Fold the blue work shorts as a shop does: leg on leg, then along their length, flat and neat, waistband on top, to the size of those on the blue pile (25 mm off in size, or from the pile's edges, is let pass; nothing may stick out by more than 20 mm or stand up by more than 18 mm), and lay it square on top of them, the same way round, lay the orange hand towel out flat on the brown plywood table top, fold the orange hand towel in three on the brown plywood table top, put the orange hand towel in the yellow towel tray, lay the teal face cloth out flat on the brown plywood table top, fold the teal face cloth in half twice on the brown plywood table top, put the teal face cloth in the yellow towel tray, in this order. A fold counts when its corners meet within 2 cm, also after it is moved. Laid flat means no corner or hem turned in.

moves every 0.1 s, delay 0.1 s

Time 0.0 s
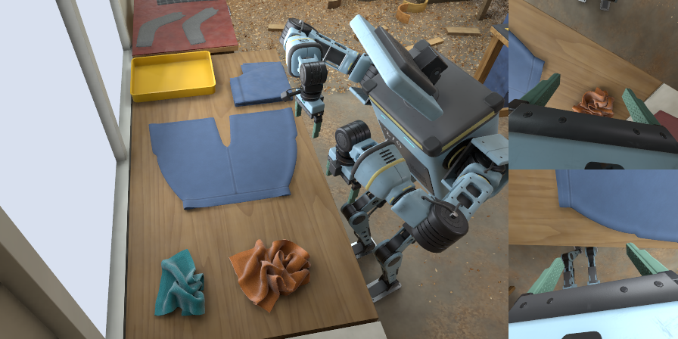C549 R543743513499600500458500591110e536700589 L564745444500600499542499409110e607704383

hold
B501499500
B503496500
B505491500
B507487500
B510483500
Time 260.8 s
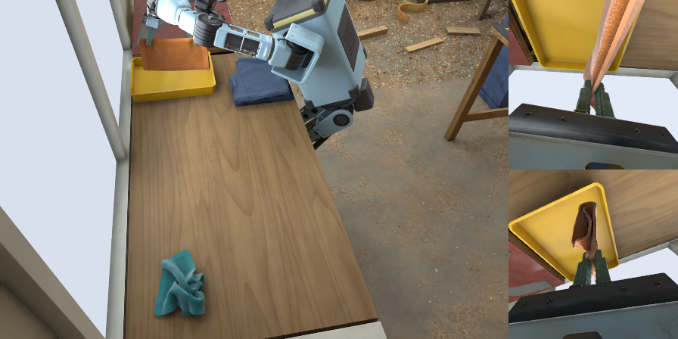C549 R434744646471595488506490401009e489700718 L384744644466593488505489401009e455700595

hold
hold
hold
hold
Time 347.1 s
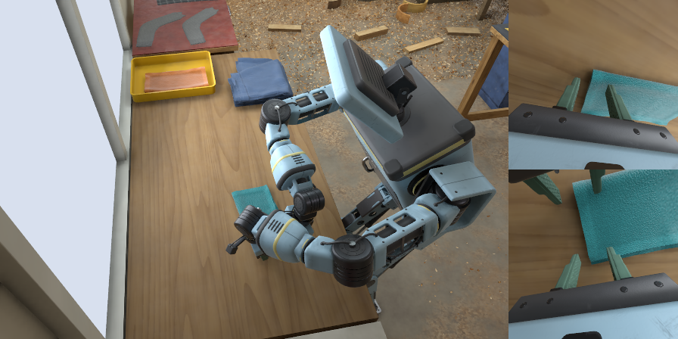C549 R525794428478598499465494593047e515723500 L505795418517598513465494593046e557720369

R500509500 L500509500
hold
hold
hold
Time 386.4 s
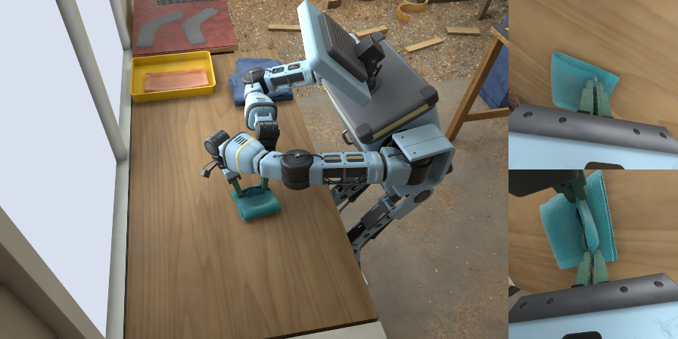C549 R506794485496590458472540587005e500751584 L485794476532589469471540587004e531731451

hold
hold
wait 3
R501500499
hold
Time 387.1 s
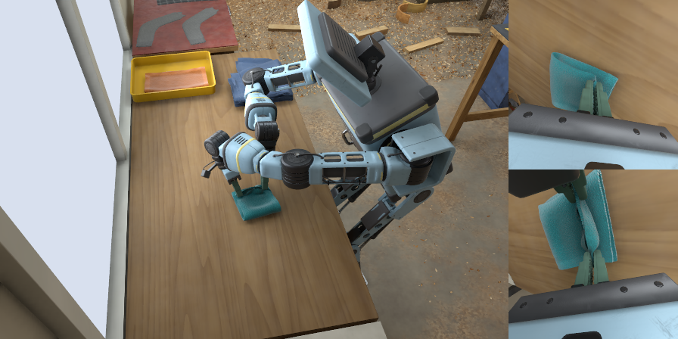C549 R506794484496590457472540587005e501751585 L485795476532589469471541587004e531731452

hold
hold
R500499499499500500510 L501499498500500500510
R500498497499500500518 L502498497500500500519
R501497497 L502498496
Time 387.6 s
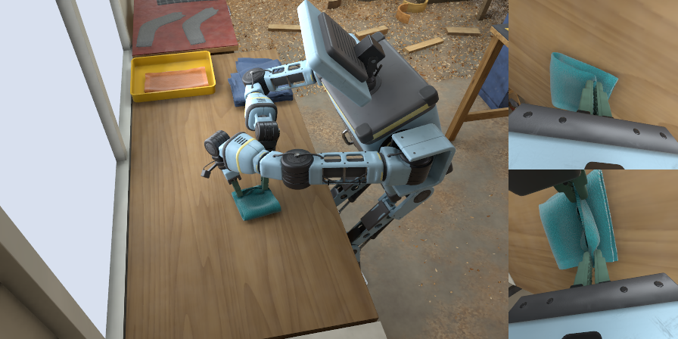C549 R506794484496590457472541587014e501752584 L485795476532589469471541587006e531731451

R501497496500499500509 L502498497500500500512
R501498496 L501498496
R501498496 L501498496
hold
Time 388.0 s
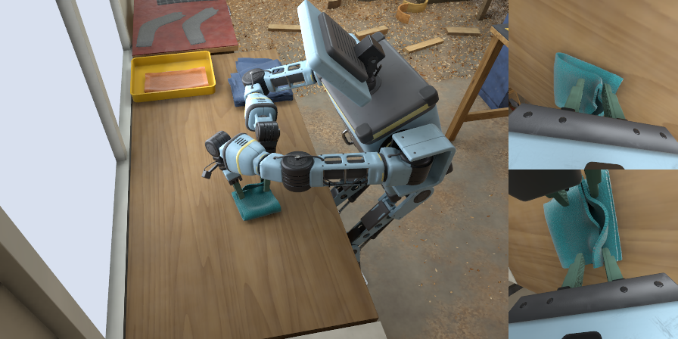C549 R506793483496590456471541587032e500751583 L486794474532589469471541587031e531731448

hold
hold
hold
R500500503502500501500 L499499503502500501500
R498500507504501502503 L497499506504500502503
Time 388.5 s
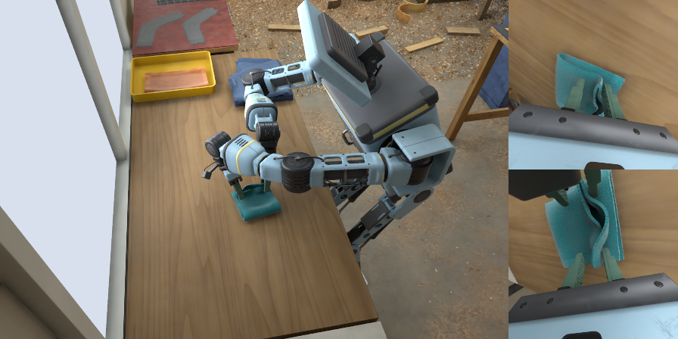C549 R507793482496590456471541587032e500751582 L486794474532589469471541587031e531730448

R497500510506501503500 L495500510506500502500
R495501514508500503500 L495501514508500502500
R494502515509500503500 L495501516510500503500
R494502516510500503500 L495501515510500503500
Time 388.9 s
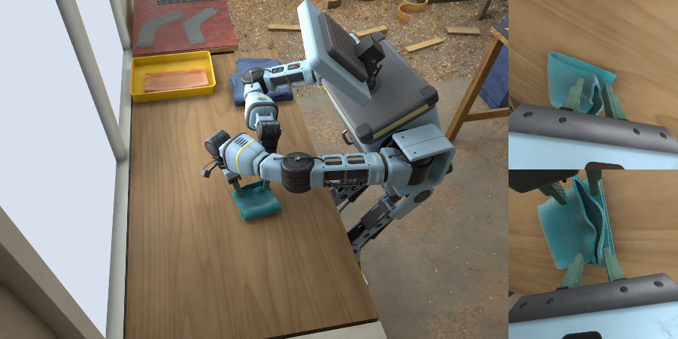C549 R505793486493593464471532590035e499749582 L485794478530593477470532590034e531730447

R494501516510500503500 L494501515509500503500
R494501516509500503503 L494501516509500503503
R494501515508500503500 L494500516508500503500
R495499514508500502504 L495499514508500503504
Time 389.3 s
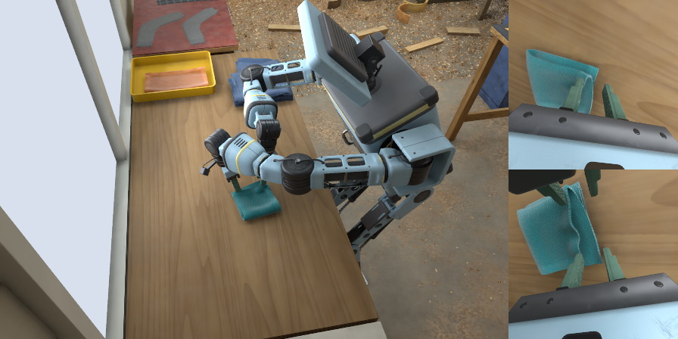C549 R503793493488597478470518594037e498745582 L482794485525596490469518593036e531731447

R497496509506500501500 L497497509506500502500
R499494505503500501500 L498494504
R499490502502500501500 L499488503502500501500
R499485502502500501503 L499485503502500501503
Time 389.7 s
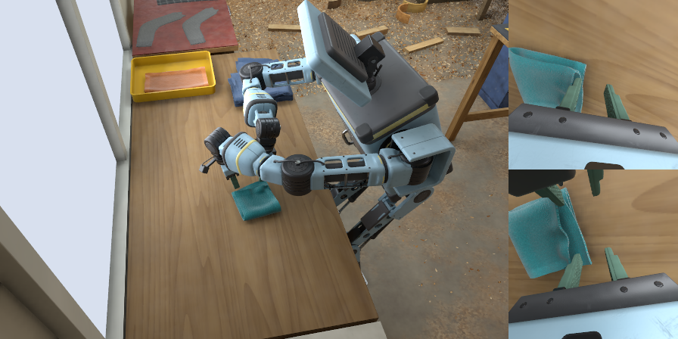C549 R501792497486598486469509595041e497743581 L481793489523597498468509594040e531731446

R500485501 L500486501
R500489501501500500500 L500489500501500500500
R500494500 L500494500
L500498500
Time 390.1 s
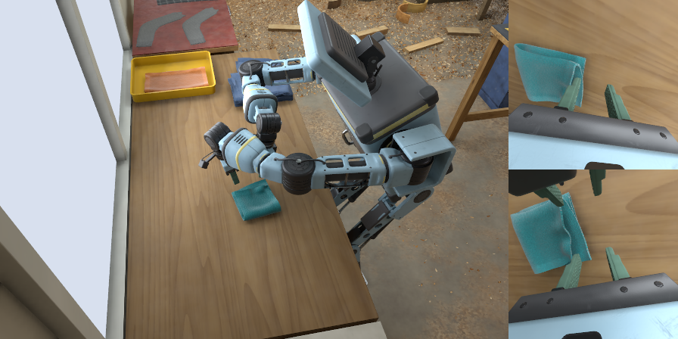C549 R501786498485598488469507595044e497739581 L480787490522598500468507595043e531728444

hold
hold
R502501497499500500500 L502503500
R504503493497500500496 L504505501501499500500
R506504489495499500500 L506508501503499499500
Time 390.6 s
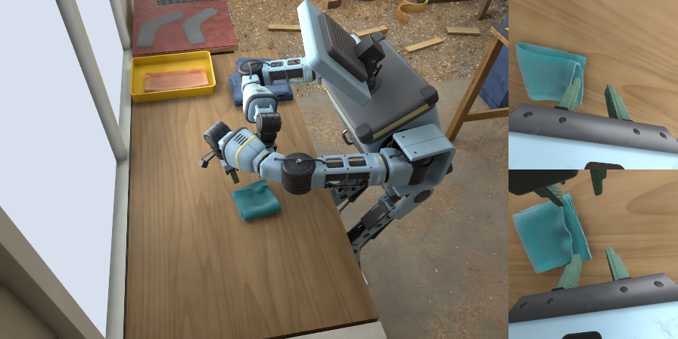C549 R502786498485598488469507595044e496739580 L481787490522598500468507595043e531728444

R508504487494499500493 L507510502504499499500
R509505486493499500500 L508511502503499500500
R509505485493499500500 L508511502503499500500
R507503488495499500500 L506509502503499499500
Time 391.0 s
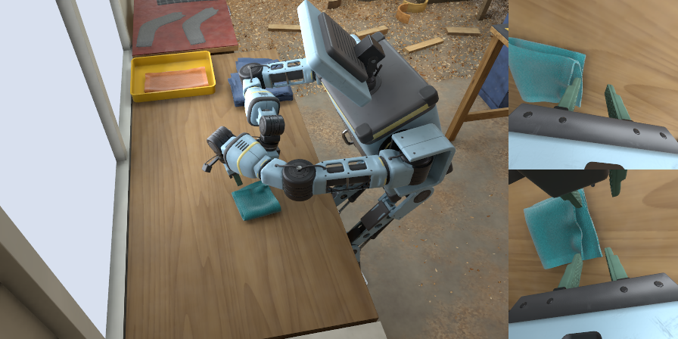C549 R505788492485597479468515594037e497742579 L484791490522597505467503594043e531731440

R505502491496499500500 L504506501
R503502495 L502503501
R501501499
hold
